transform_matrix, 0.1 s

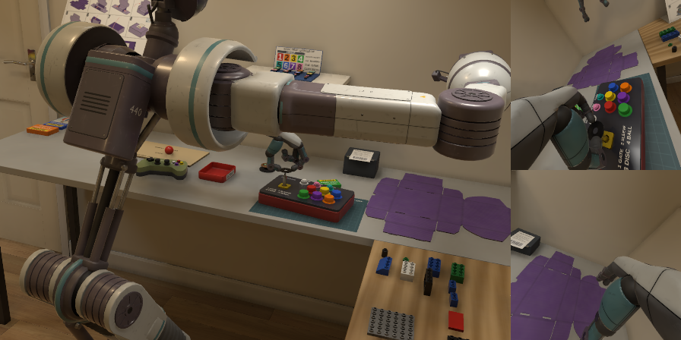R 714 -635 282, 0 1 -100, 99 -16 0, 119, tips 21 -14 152, 30 130 154, 6 130 155. L 605 -124 100, 1 1 -100, -65 76 0, 18, tips 24 -31 133, 26 -84 135, 9 -55 84. Base. Camera -881 -785 729, 83 43 -36, 48 -88 5
right matrix: 0.162 0.987 -0.001 0.714 0.987 -0.162 0.005 -0.635 0.005 -0.002 -1.000 0.282; gripper: 0.119; thumb: 0.021 -0.014 0.152; index: 0.030 0.130 0.154; middle: 0.006 0.130 0.155
left matrix: -0.756 -0.654 0.009 0.605 -0.654 0.756 0.007 -0.124 -0.011 0.000 -1.000 0.100; gripper: 0.018; thumb: 0.024 -0.031 0.133; index: 0.026 -0.084 0.135; middle: 0.009 -0.055 0.084
base: 0.000 0.000 0.000

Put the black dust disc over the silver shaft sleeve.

left matrix: -0.756 -0.654 0.009 0.605 -0.654 0.756 0.007 -0.123 -0.011 0.000 -1.000 0.097; gripper: 0.014; thumb: 0.024 -0.033 0.132; index: 0.026 -0.081 0.134
